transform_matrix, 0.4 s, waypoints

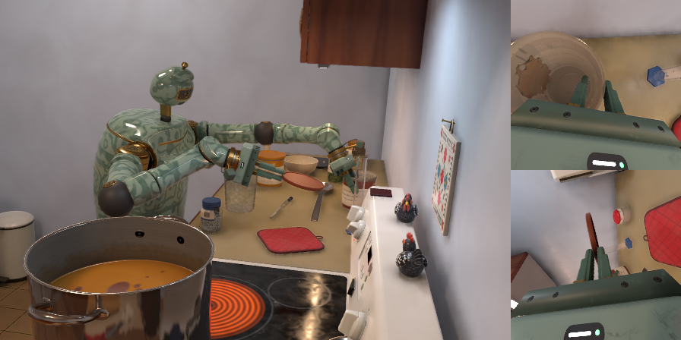R 577 -281 220, 94 19 -26, -26 -4 -96, 8. L 779 110 83, 55 -18 -82, -27 -96 3, 28. Base. Camera 850 -1705 635, -23 94 -27, 97 24 4
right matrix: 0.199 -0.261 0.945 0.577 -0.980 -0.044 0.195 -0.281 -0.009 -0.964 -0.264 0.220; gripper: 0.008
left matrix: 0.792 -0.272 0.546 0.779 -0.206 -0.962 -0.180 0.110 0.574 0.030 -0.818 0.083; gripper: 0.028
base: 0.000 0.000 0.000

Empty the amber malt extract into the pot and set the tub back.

right matrix: 0.199 -0.260 0.945 0.577 -0.980 -0.044 0.195 -0.281 -0.009 -0.965 -0.264 0.221; gripper: 0.000
